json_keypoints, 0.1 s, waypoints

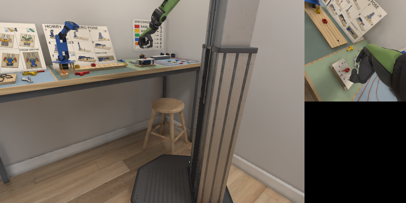R 246 -495 916, -5 1 -100, 91 -40 -5, 15, tips 17 26 107, 17 68 108, 6 44 74, -10 40 66. Base. Camera 91 654 990, 9 -93 -37, -100 -10 0
{"arm": {"points": [252.0, -496.9, 1035.8, 230.5, -488.4, 916.7, 262.4, -502.6, 915.1], "thumb": [17.3, 26.0, 106.5], "index": [17.3, 67.9, 108.0], "middle": [5.7, 43.9, 74.1], "ring": [-9.8, 40.2, 66.3]}, "base": [0.0, 0.0, 0.000]}

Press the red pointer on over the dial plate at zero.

{"arm": {"points": [251.7, -497.1, 1036.3, 230.6, -488.4, 917.2, 262.6, -503.0, 915.7], "thumb": [16.7, 25.4, 107.1], "index": [17.7, 67.7, 107.4], "middle": [5.7, 44.0, 74.3], "ring": [-9.9, 40.2, 66.4]}, "base": [-0.1, 0.0, 0.001]}
